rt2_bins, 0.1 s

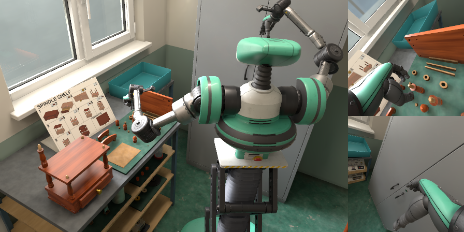R 556 -169 570, 0 0 -100, 100 0 0, 96, tips 15 -12 123, 21 106 124, 4 106 125, -13 107 122, -28 104 102. L 466 552 144, 0 0 -100, -92 -40 0, 37, tips 15 -21 124, 24 -73 126, 6 -72 125, -10 -40 66, -22 -39 60. Base. Camera -998 390 1112, 82 -4 -57, -3 -100 3

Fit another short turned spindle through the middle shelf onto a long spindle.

0 128 128 128 128 128 128 0 128 128 128 128 128 128 128 128 128 128 128 128 128 128 128 128 128 123 128 128 128 156 128 128 128 128 128 128 128 128 128 128 128 128 128 128 128 128 128 128
